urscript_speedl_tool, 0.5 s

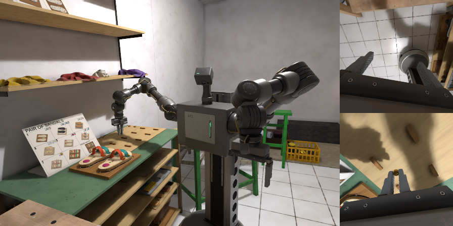R -399 483 1534, -1 100 1, 76 0 65, 13. L 248 377 647, 0 100 0, -72 0 69, 110. Base. Camera 568, -1 22 98, 100 5 0

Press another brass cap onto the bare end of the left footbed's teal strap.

speedl(in_tool([-0.198, -0.176, -0.023, 0.00, 0.02, -0.42]), a=5) # right
rq_move(255) # right
speedl(in_tool([0.000, 0.000, 0.000, 0.00, 0.00, 0.00]), a=5) # left
rq_move(0) # left
set_base([0.000, 0.000, 0.000])
